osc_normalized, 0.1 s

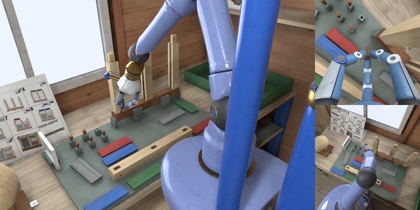R 550 43 955, 35 14 -93, 27 -96 -5, 9, tips 0 -12 146, 11 7 146, -11 6 146. Base. Camera -272 500 1519, 67 -52 -53, -63 -78 -3

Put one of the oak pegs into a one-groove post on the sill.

[-0.034, -0.139, 0.009, -0.005, -0.104, 0.001, 1.00, 0.000, 0.000, 0.000, 0.000, 0.000, 0.000, 0.000, 0.000, 0.000, 0.000, 0.000, 0.000]
